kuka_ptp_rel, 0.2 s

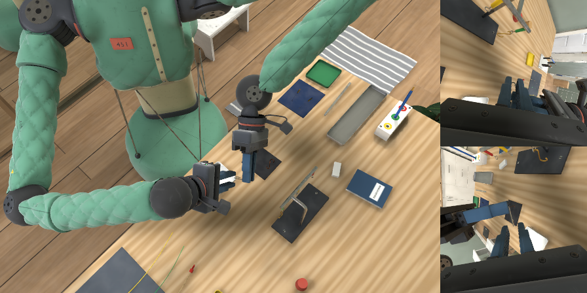R joints 67 16 -59 102 -76 81 19, 644 199 134, -38 63 -67, 73 -23 -64, 18. L joints -33 124 29 141 -137 42 -25, 651 245 142, 74 -23 -64, 45 -54 71, 10. Torso joints 459. Camera 1023 169 974, -49 2 -87, 17 98 -7

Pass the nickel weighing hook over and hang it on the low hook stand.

R: PTP_REL {A1 0.13, A2 -0.87, A3 -0.87, A4 -0.60, A5 -0.12, A6 0.55, A7 0.09}
L: GRIP(7.7)
